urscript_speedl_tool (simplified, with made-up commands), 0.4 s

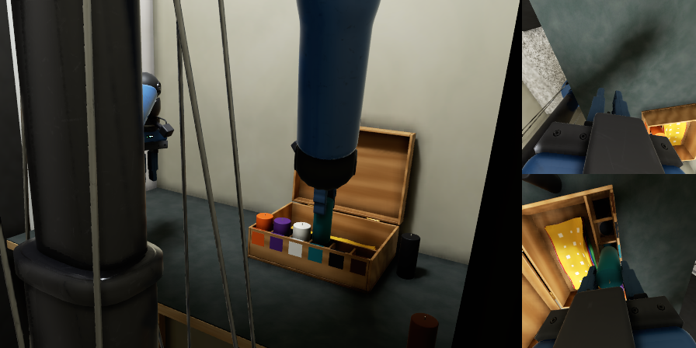R 165 351 990, 0 100 0, -50 0 -86, 43. L -277 325 1087, 0 100 0, 80 0 60, 18. Base. Camera 527, 1 27 96, 100 -4 0

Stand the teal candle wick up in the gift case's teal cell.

right: speedl(in_tool([-0.001, 0.001, 0.025, 0.00, 0.00, 0.00]), a=5)
right: rq_move(162)
left: speedl(in_tool([0.000, 0.000, 0.000, 0.00, 0.00, 0.00]), a=5)
left: rq_move(206)
set_base([0.000, 0.000, 0.000])
